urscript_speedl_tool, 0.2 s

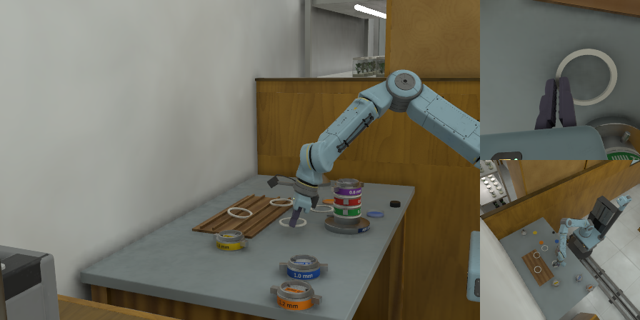R 139 464 1448, -34 94 3, 7 0 100, 5. Base. Camera 505, 0 19 98, 100 2 0

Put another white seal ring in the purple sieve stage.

speedl(in_tool([-0.001, 0.015, -0.201, 0.03, 0.00, 0.06]), a=5)
rq_move(255)
set_base([0.000, 0.000, 0.00])
